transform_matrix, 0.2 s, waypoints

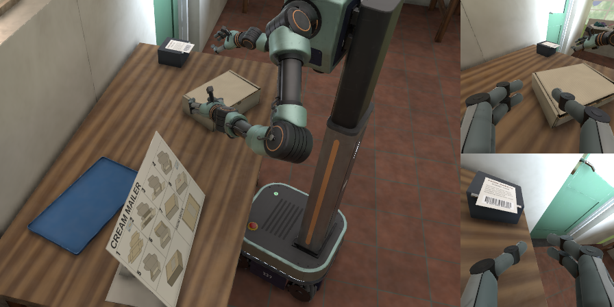R 601 -247 879, 86 -19 -46, 6 -88 48, 30, tips 0 -24 146, 12 23 146, -12 23 147. L 360 227 951, 75 -54 -38, -58 -81 1, 44, tips 0 31 145, 12 -30 146, -12 -30 147. Base. Camera -346 1292 1944, 34 -63 -70, -85 -52 5
right matrix: 0.498 0.063 0.865 0.601 0.444 -0.875 -0.192 -0.247 0.745 0.480 -0.463 0.879; gripper: 0.030; thumb: 0.000 -0.024 0.146; index: 0.012 0.023 0.146; middle: -0.012 0.023 0.147
left matrix: 0.311 -0.579 0.753 0.360 -0.215 -0.815 -0.538 0.227 0.926 0.006 -0.378 0.951; gripper: 0.044; thumb: 0.000 0.031 0.145; index: 0.012 -0.030 0.146; middle: -0.012 -0.030 0.147
base: 0.000 0.000 0.000

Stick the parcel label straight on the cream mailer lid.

right matrix: 0.305 0.099 0.947 0.613 0.703 -0.695 -0.154 -0.246 0.643 0.713 -0.281 0.892; thumb: 0.000 -0.024 0.145
left matrix: 0.309 -0.579 0.755 0.360 -0.215 -0.815 -0.537 0.227 0.927 0.003 -0.376 0.951; gripper: 0.043
